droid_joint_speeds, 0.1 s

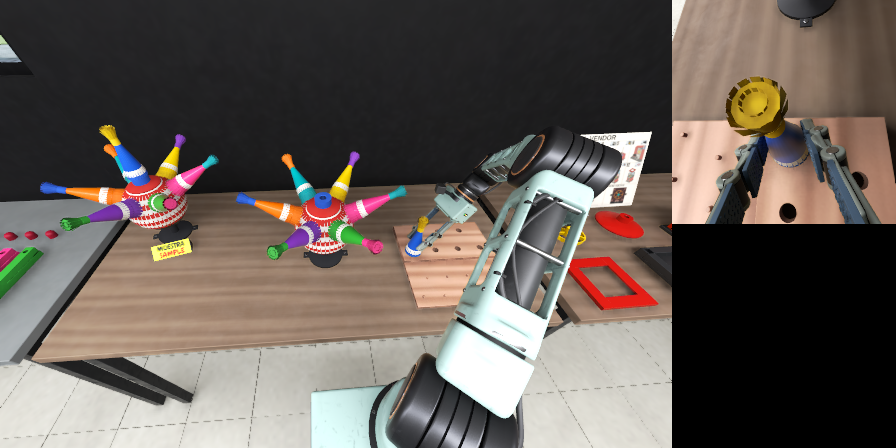R joints 41 57 14 72 13 79 -140, 505 -175 57, -15 57 -81, 97 25 0, 41. Torso joints 342. Base. Camera 1 129 661, 70 -5 -71, -7 -100 0

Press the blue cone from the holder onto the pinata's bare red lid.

[0.03, -0.24, 0.04, 0.09, 0.02, 0.14, 0.06, 0.72, 0.000, 0.000, 0.000, 0.00]
